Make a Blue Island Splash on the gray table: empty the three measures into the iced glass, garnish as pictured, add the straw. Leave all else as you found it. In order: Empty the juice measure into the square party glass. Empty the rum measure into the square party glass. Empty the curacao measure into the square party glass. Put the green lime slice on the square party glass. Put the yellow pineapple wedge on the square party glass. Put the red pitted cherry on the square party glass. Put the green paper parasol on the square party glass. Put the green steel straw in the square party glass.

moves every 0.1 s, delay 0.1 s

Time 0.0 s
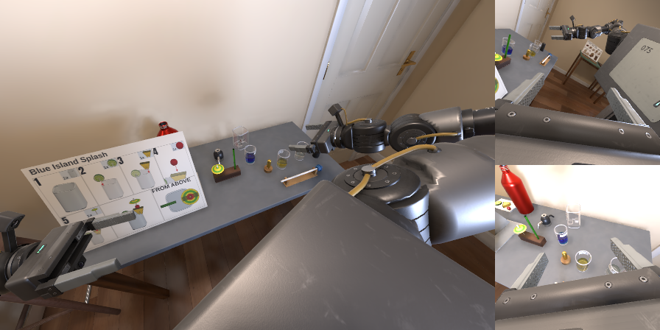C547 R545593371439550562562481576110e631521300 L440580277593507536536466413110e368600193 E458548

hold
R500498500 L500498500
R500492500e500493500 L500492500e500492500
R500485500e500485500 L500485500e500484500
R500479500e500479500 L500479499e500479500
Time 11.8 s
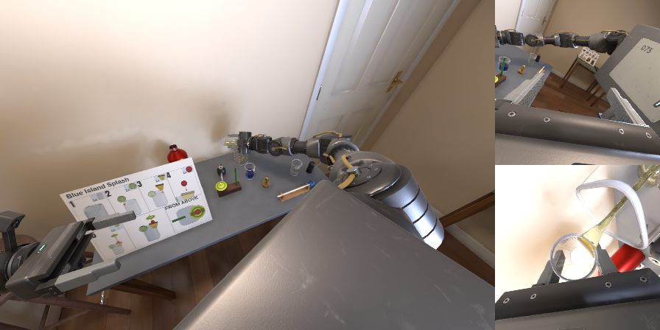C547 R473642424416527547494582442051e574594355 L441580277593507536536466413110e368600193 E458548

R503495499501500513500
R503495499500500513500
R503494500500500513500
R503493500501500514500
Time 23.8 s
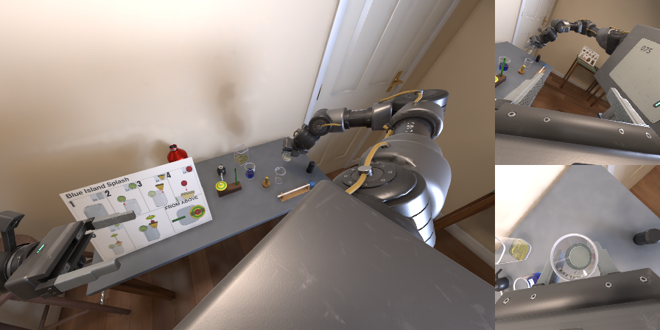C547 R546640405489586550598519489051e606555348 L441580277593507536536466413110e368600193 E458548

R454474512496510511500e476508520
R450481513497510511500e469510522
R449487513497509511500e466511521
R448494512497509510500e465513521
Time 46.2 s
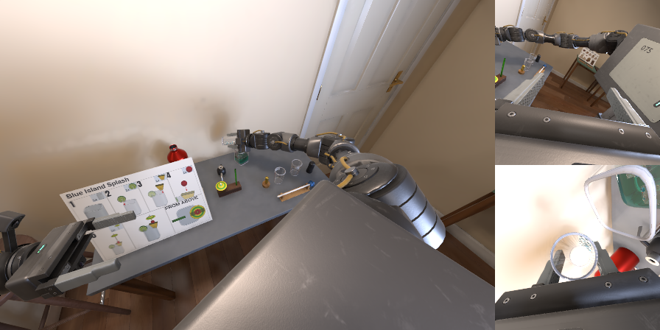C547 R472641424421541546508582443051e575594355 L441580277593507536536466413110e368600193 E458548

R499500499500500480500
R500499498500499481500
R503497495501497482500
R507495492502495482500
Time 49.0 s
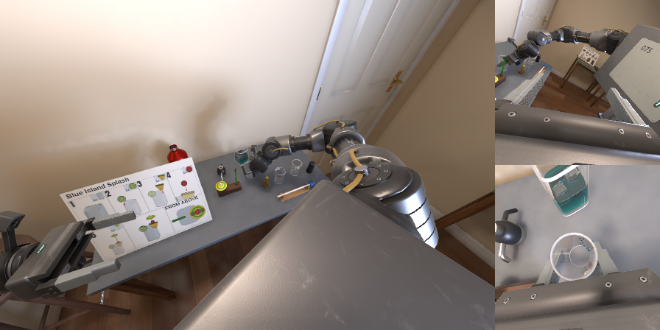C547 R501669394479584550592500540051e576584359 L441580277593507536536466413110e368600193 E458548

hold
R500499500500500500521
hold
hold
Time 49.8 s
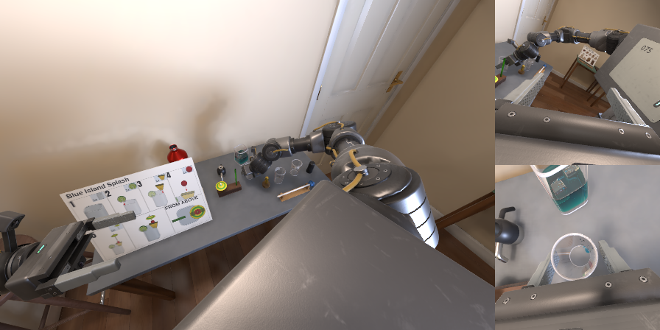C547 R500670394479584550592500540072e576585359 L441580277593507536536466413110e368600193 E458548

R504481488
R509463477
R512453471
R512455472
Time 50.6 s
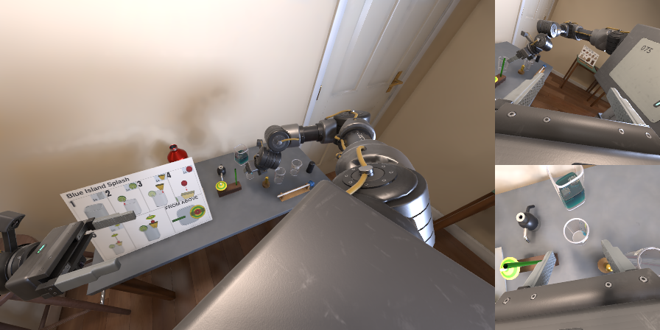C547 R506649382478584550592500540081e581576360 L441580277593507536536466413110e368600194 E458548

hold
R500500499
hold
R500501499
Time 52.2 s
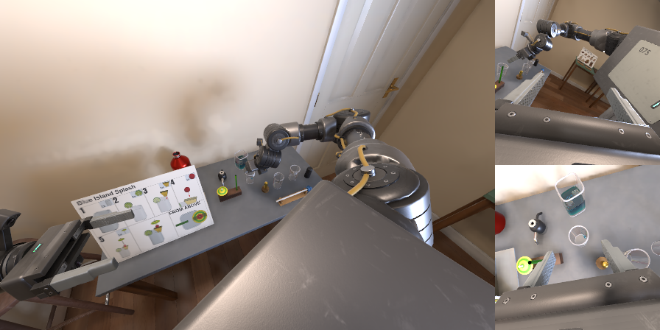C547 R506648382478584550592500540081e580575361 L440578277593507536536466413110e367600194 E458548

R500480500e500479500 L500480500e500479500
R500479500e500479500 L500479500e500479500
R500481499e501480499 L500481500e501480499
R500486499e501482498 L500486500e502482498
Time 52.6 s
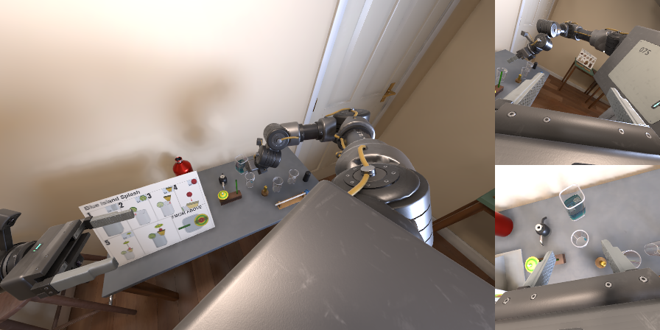C547 R505648382478584550592500540081e580574361 L440579277593507536536466413110e367599194 E458548

R500493500 L500493500
hold
L500500500
hold
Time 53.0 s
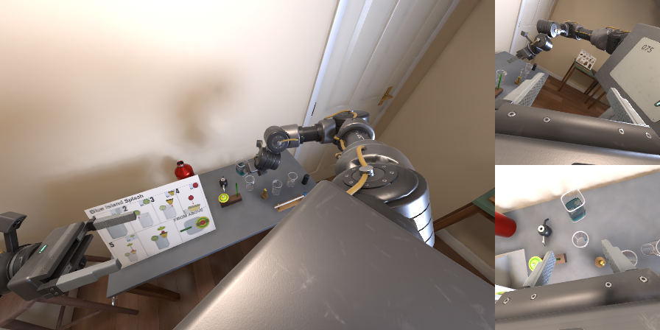C547 R505650382479584550592500540081e580576361 L440581277593507536536466413110e368601193 E458548

hold
hold
B501500496
B503500488
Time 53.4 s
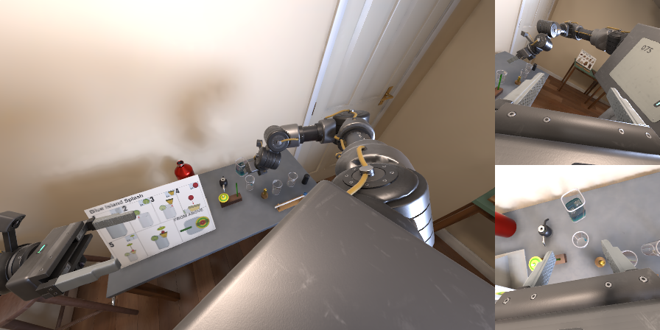C547 R506650382479584550592500540081e580576360 L440581277593507536536466413110e368600193 E458548

B505500479
B507500470
R501500501 B509500461
R502500501 B511499453
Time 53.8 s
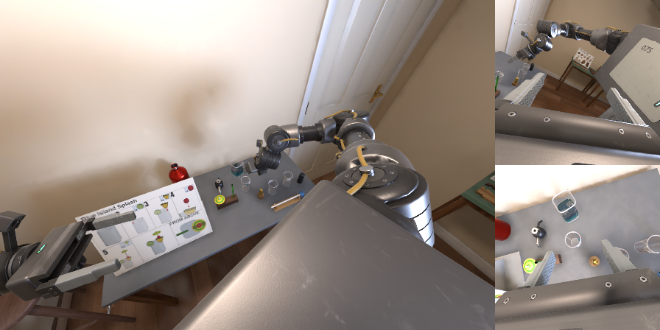C547 R506650382479584550592500540081e580576361 L441580277593507536536466413110e368600194 E458548

B513499446
B514499439
L501500501 B516499433
R501500500 B517499427
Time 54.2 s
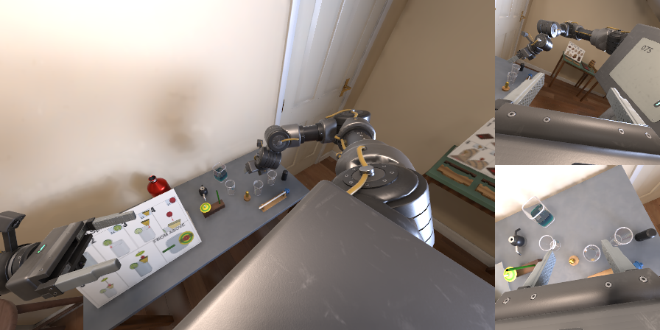C547 R506650382479584550592500540081e584575359 L441580277593507536536466413110e367600198 E458548

B518499423
B519499421
L501499500 B520498417
B520498415
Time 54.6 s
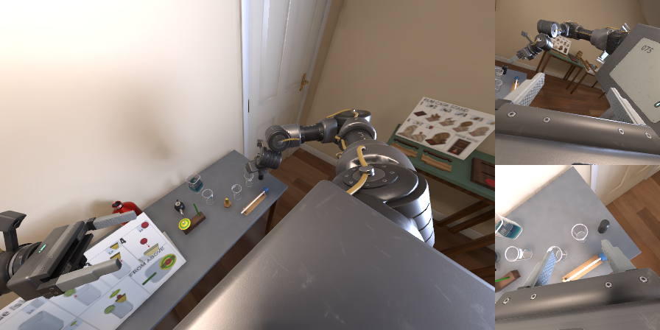C547 R506650382479584550592500540081e581575360 L441581277593507536536466413110e368601194 E458548

B519498417
B519498419
B519498420
B519498423
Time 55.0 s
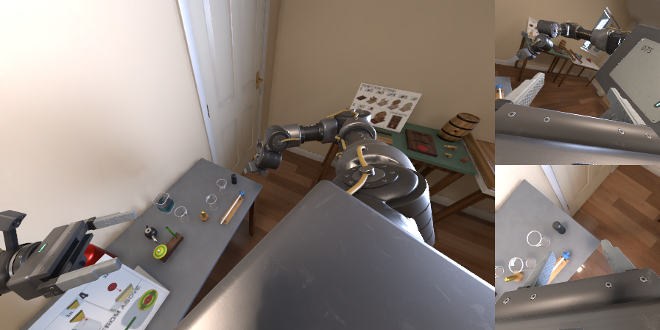C547 R506650382479584550592500540081e581575360 L441580277593507536536466413110e368600193 E458548

B517499427
B516499431
B515499437
B514499442
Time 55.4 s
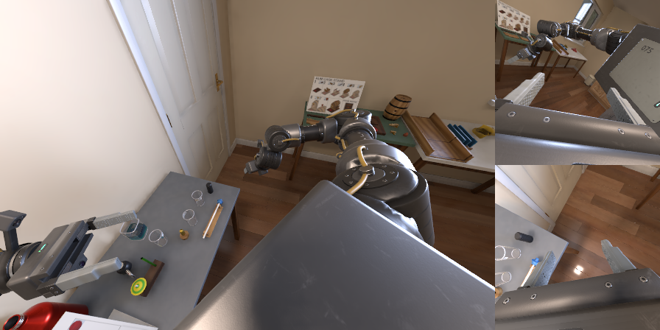C547 R506650381479584550592500540081e584575359 L441580277593507535536466413110e367600197 E458548

B512499449
R499500499 B510499458
B508499466
R499499499 L499500498 B506499474
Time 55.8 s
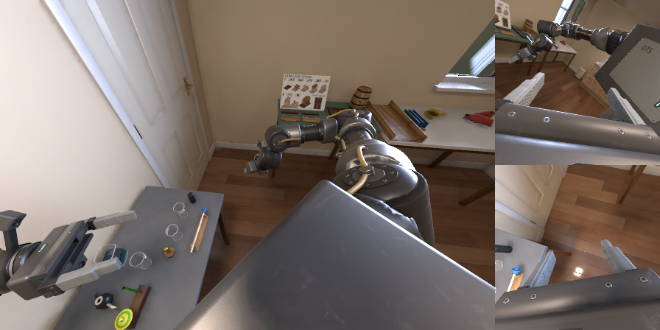C547 R506650381478584550592500540081e581575360 L441580277593507535536466413110e368600193 E458548

B503499484
R499499499 B501499492
hold
hold
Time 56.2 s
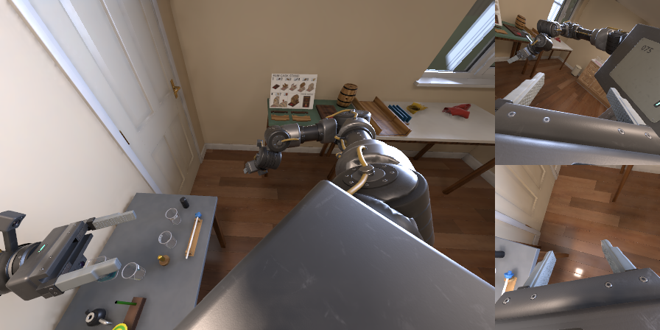C547 R506650381478584550592500540081e580575360 L441580277593507536536466413110e368600193 E458548

hold
L500500500
hold
R500500500
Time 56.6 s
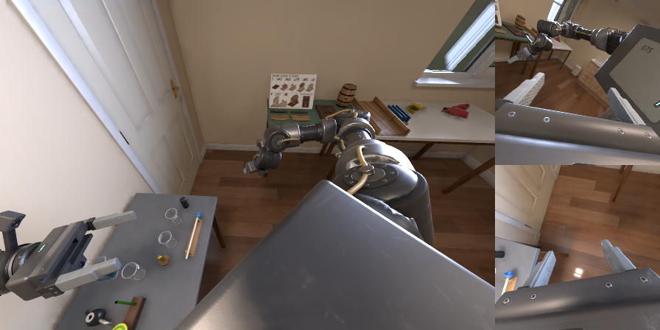C547 R506650381479584550592500540081e580575360 L441580277593507536536466413110e368600193 E458548

hold
hold
E505501
E524502
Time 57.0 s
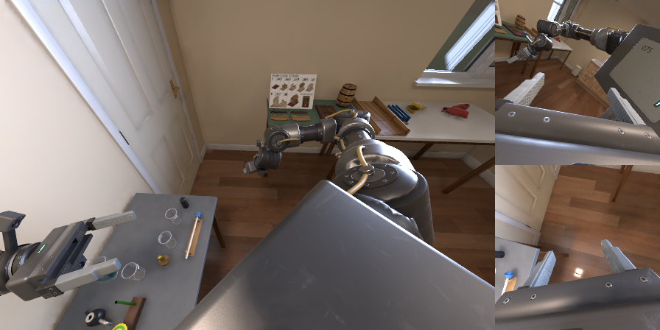C547 R506650382479584550592500540081e580575360 L441580277593507536536466413110e368600193 E458548

E553505
E587508
E617511
E639513
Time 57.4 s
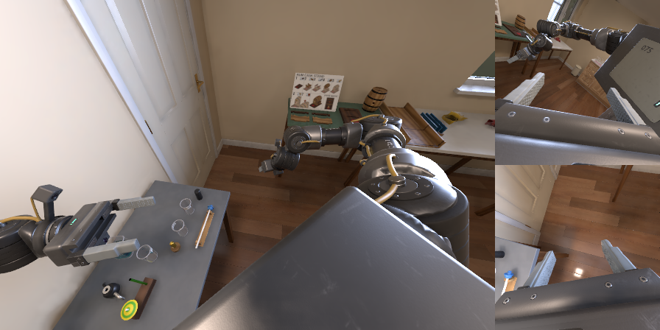C548 R541649376491584554599500517081e609575338 L454580290599507513514466407110e363600226 E471549

E651514
E654514
E644513
E624511
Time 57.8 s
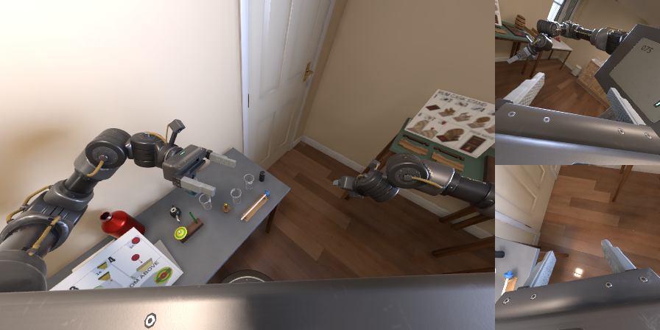C551 R612648333520584550593500463081e650574265 L492579306591507459463466413110e382599298 E503552

E594509
E560506
hold
hold
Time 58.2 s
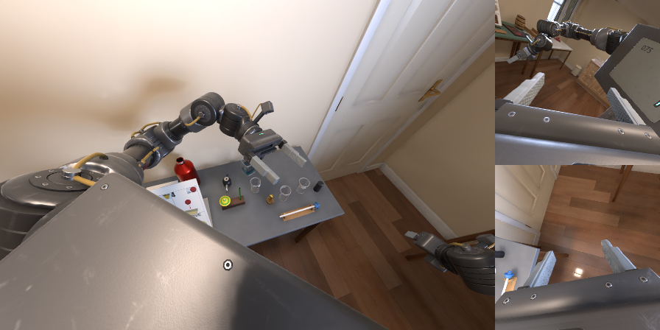C554 R646648273541584536567500426081e650573196 L527578302563507423429466439110e424598344 E529554

hold
hold
hold
hold
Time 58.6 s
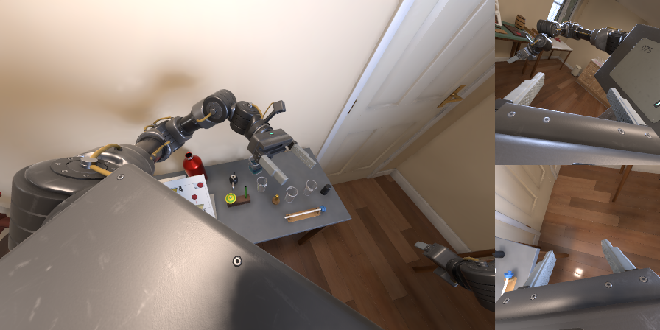C554 R648648267542584534564500423081e648573189 L530578301560507420426466442110e429598347 E532554

hold
L500501501500499501500
L499506504499498505500
L498513509499495511500
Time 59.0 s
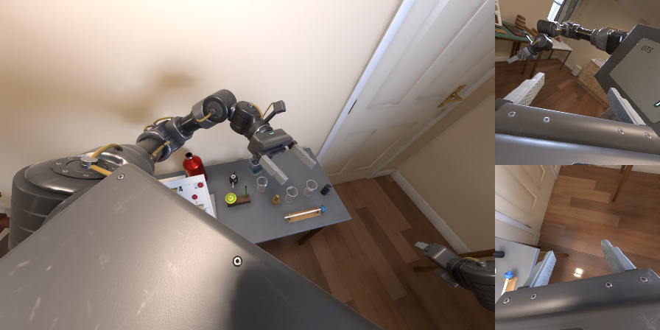C554 R648648267542584534564500423081e648573189 L530578301561508421427465441110e428598347 E532554

L496522515498492516500e483488503
L493529522497488522500e476482504
L489536529496484528500e472478504
L482542536495479532500e467475502
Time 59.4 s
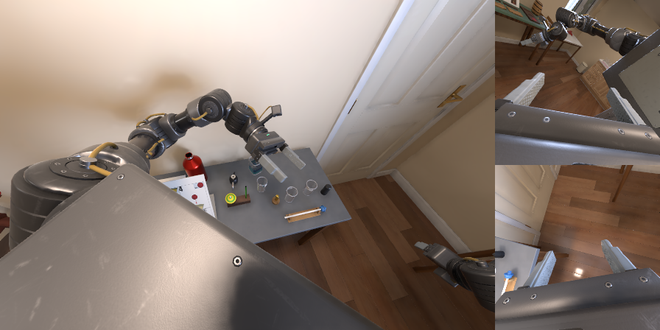C554 R648648267542584534564500423081e648573189 L528587307566519427444448435110e422594348 E532554

L474547543494474535500e461471499
L463551550492468537500e457467496
L451551556491463537500e454466491
L438549559491458536500e454463487
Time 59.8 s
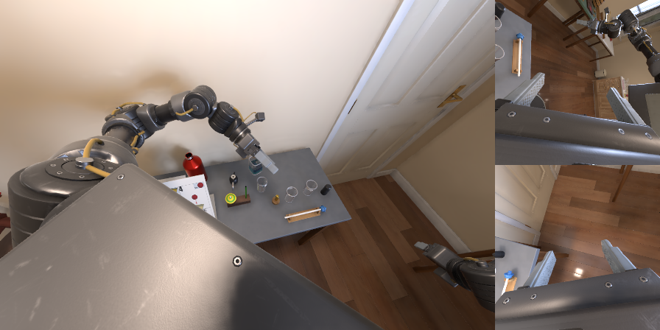C554 R648648267542584534564500423081e648573189 L515609327572552454511426434110e401578346 E532554

L424546561491453536500e452459482
L412540559492449533500e453458477
L401532554494446529500e455460471
L390525548496442527500e455461465
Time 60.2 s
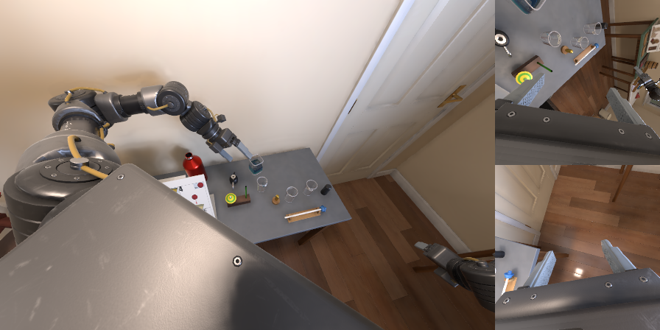C554 R648647267542584534564500423081e648573189 L481627352557582492579442478110e381561336 E532554

L385517538498442523500e460464462
L384509526501444519500e464466458
L383503515503445516500e467467455
L389497504505447513500e472473455
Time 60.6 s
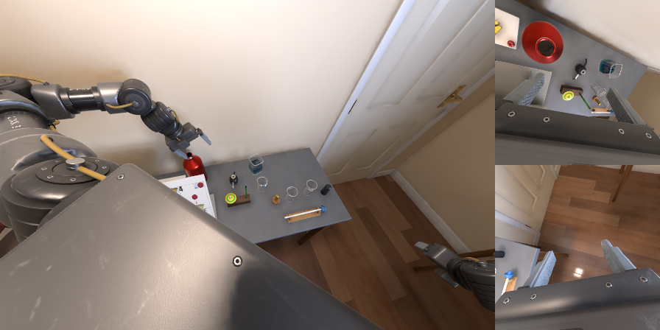C554 R648647267542584534564500423081e648573189 L439633366527594521584467543110e369550324 E532554

L398492494507452510500e477479456
L408490487508457509500e481481457
L419490482508462508500e486484463
L434491480508468506500e490489469
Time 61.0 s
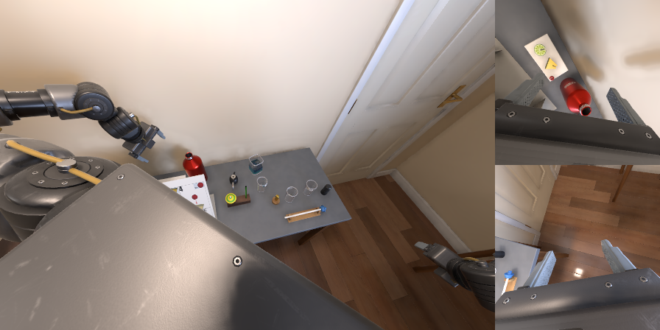C554 R648647267542584535564500423081e648573189 L394631364491593536539471587110e359539304 E532554

L446491481507474505500e492491472
L461493484506481504500e495493479
L474495488504487503500e497495486
L487498493502493501500
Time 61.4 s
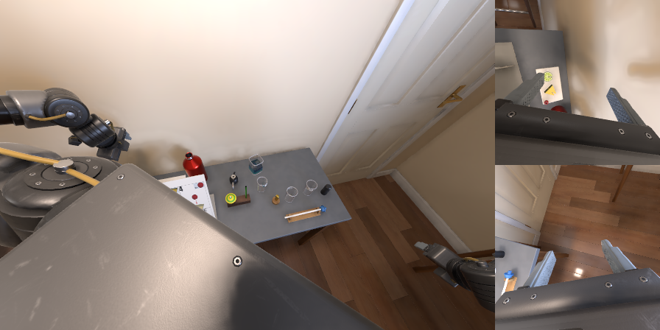C554 R648647267542584534564500423081e648573190 L369627355468587537504462592110e355534290 E532554

L496499498
hold
hold
hold
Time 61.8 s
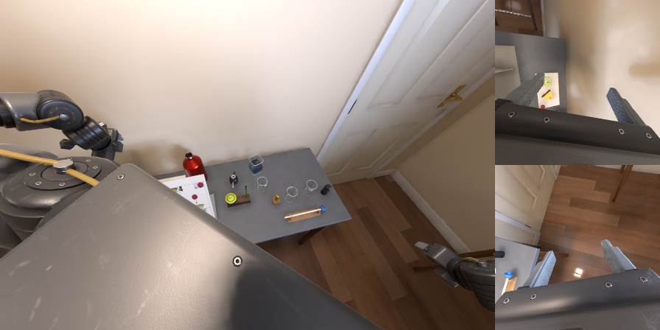C554 R648647267542584534564500423081e648573189 L367627354467587537501461592110e355534290 E532554

L502512500499493498460
L504525500498486494460
L505530500498483493460
L505530500498483493468
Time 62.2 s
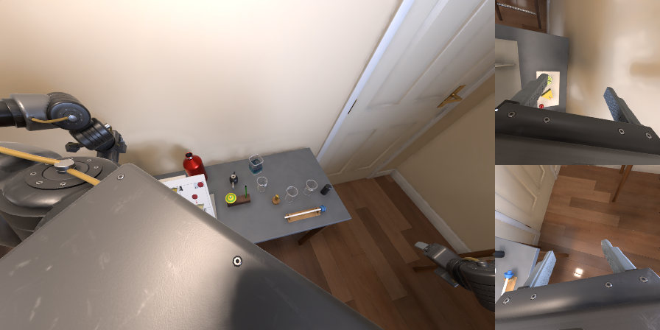C554 R648647267542584534564500423081e648573190 L368633354467589531487463592084e356537297 E532554

L506529499498483492500
L506527499499483491500
L506525499499483491500
L506525500498484492500
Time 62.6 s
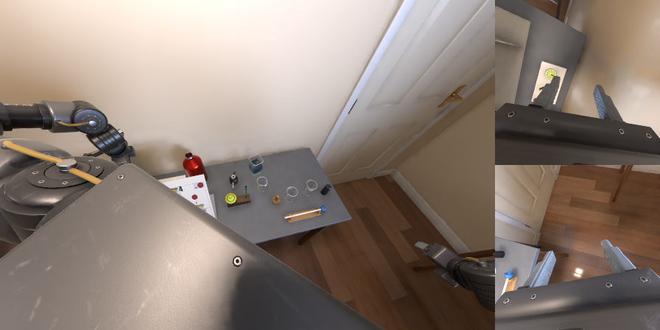C554 R648647267542584534564500423081e648573189 L371645354471593521460468586060e359542305 E532554

L507525502498484492500
L506527502497484492500
L506529502497484492500
L507531501497484492500
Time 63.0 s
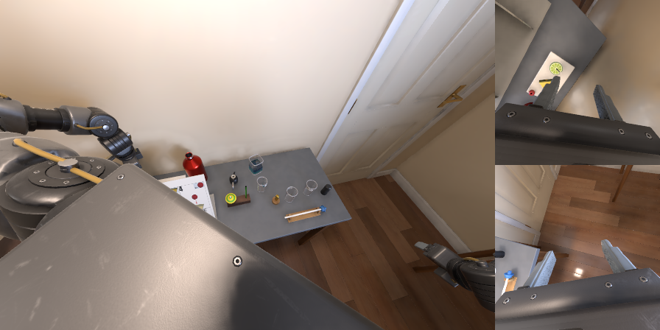C554 R648647267542584534564500423081e648573189 L373655355477597513440476576060e361545311 E532554

L508532499498483492500
L508533498498483492500
L509532498498484492500
L509531497498484491500
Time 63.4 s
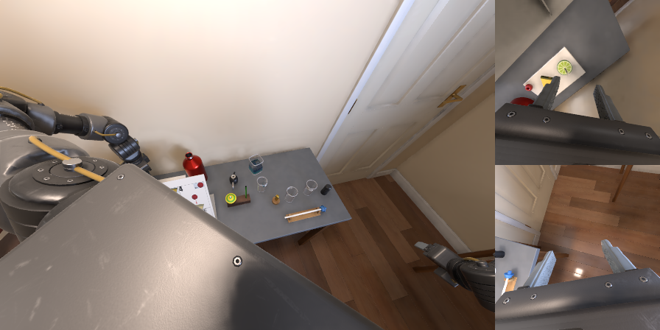C554 R648647267542584534564500423081e648573189 L376669355486599505420486559060e366551319 E532554

L509528496498483491500
L508525496498485492500
L505515497499491496500
hold
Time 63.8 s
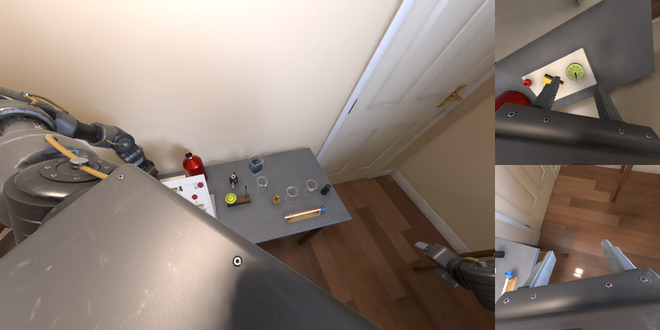C554 R648647267542584534564500423081e648573189 L380682353499600500407499537060e371558325 E532554

hold
hold
hold
L500517501501499499500
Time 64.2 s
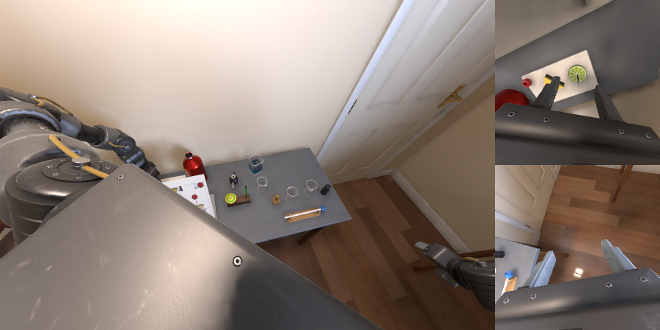C554 R648647267542584534564500423081e648573189 L380683353499600500407499536060e370558325 E532554

L500533502501499499497e516521515
L500535501
L500525502
L499519499500500500497
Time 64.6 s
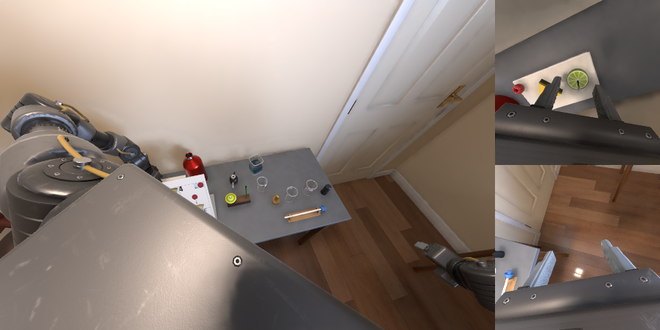C554 R648648267542584534564500423081e648573189 L380693354500600500407500536057e375565329 E532554

L500513499
L500507499
hold
hold
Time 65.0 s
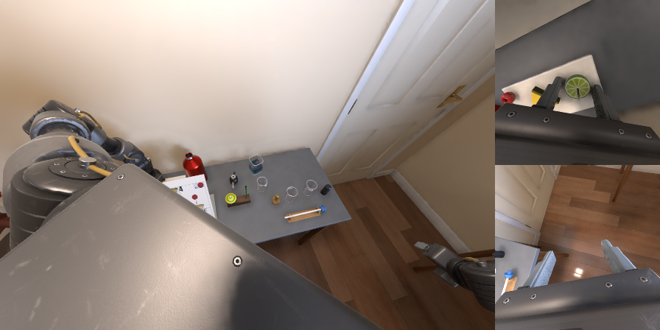C554 R648648267542584534564500423081e648573190 L380699353500600500407500536054e378570331 E532554

L500500500500500500497
L500500500500500500496
hold
L500500500500500500497
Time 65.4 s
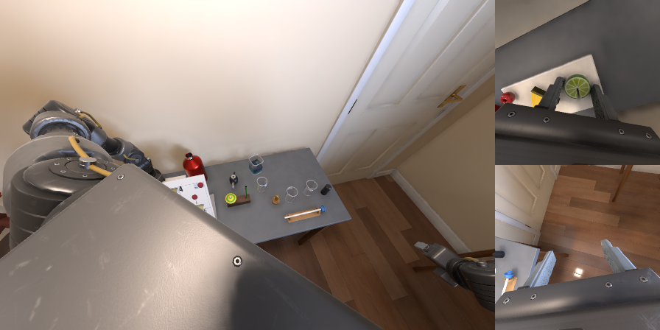C554 R648648267542584534564500423081e648573189 L380699353500600500407500536050e378570331 E532554

hold
L500500500500500500497
hold
L500500500500500500497
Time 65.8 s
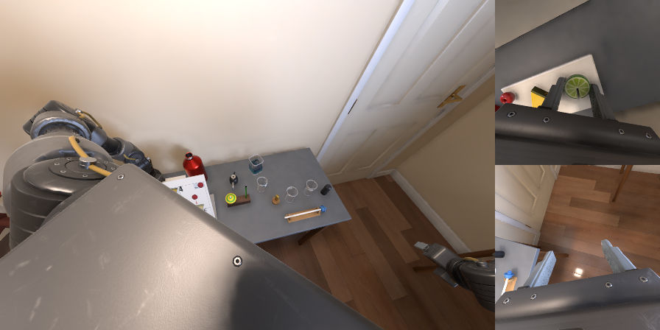C554 R648648267542584534564500423081e648573189 L380699353500600500407500536044e378571331 E532554

hold
hold
hold
hold
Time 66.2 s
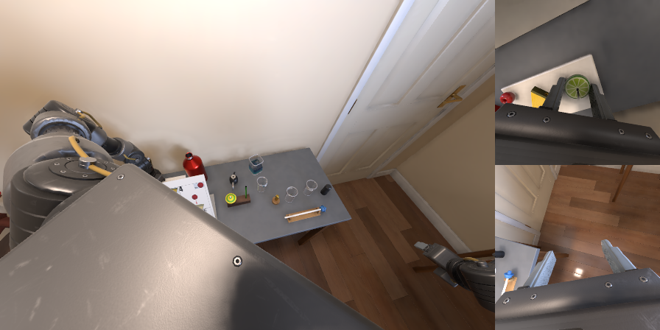C554 R648648267542584534564500423081e648573189 L380699353500600500407500536042e378571331 E532554

L500495500
L499490500500501500500
L495486503500506500500
L493486506500514500500
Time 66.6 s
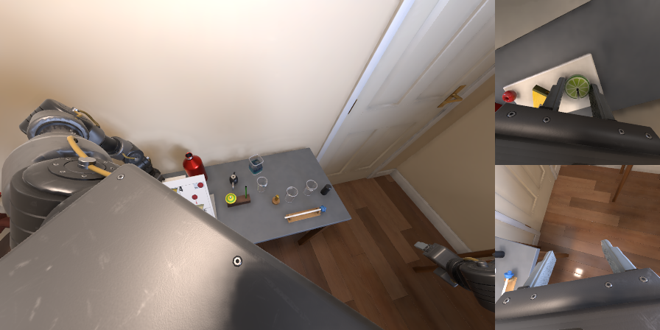C554 R648648267542584534564500423081e648573189 L380697354500600500407500537042e377568330 E532554

L494491505500524500500
L498497502500532500500
L500500500500536500500
L500500500501536500500
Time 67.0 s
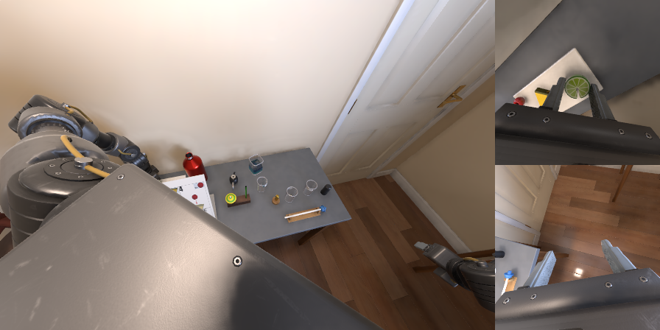C554 R648648267542584534564500423081e648573189 L378693355500600500423500564042e376566330 E532554

L500500500501536500500
L500500500500536500500
L500500500500537500500
L500500500500536500500
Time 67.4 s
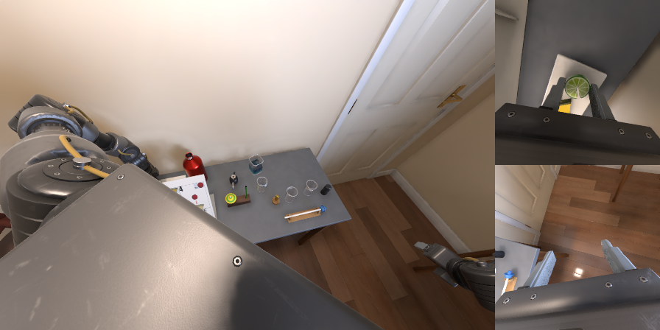C554 R648648267542584534564500423081e648573189 L378694355501600501466500594042e376566330 E532554

L500500500500537500500
L500500500501536501500
L500500500501536501500
L500500499500535500500
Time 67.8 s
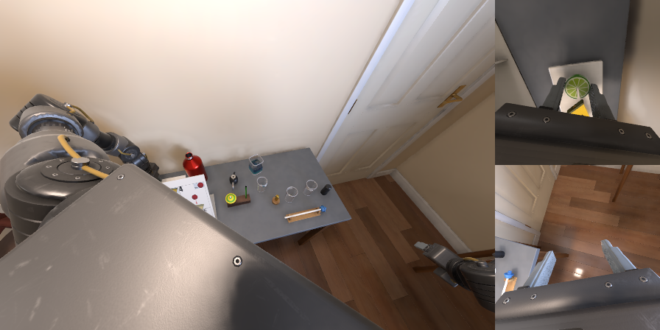C554 R648648267542584534564500423081e648573189 L378694355501600501519499598042e376566330 E532554

L500505499500528500500
L500510500500520500500
L500511500500511500500
L500508500
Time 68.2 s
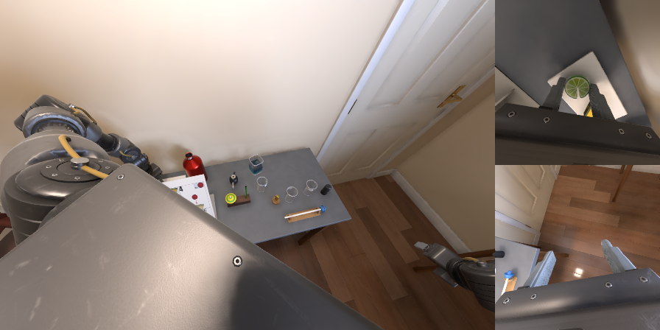C554 R648648267542584534564500423081e648573189 L378696355501600500557499582042e378567331 E532554

L500506500
L500505500
hold
hold
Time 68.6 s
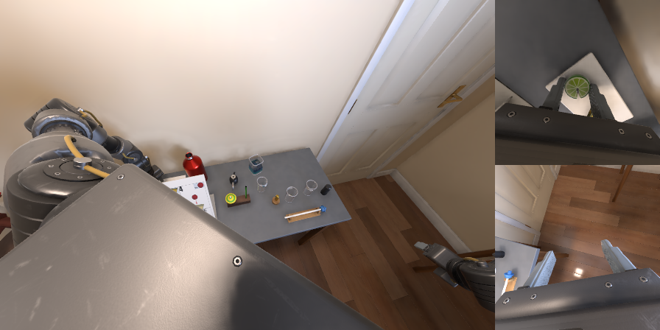C554 R648648267542584534564500423081e648573189 L378699355501600500560499580042e379570332 E532554

L500500500
hold
L500500500500500500518
hold
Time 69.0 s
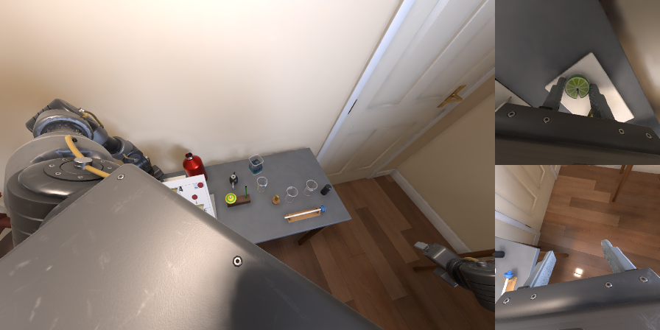C554 R648648267542584534564500423081e648573189 L378699355501600500560499580042e380570332 E532554

hold
hold
L500497500
L500484500
